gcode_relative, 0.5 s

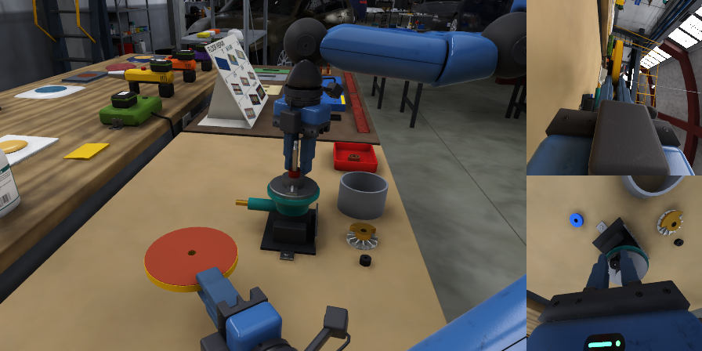R 517 -97 122, 0 0 -100, -96 28 0, 24. L 523 230 95, 80 -59 0, 0 0 100, 10. Base. Camera 336 523 416, 34 -83 -44, -92 -39 1

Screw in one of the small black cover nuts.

T1 G91 G1 X6.7 Y2.5 Z0.5 A0.0 B0.1 C53.0 S0.0
T2 G91 G1 X0.0 Y0.0 Z0.0 A0.0 B0.0 C0.0 S0.0
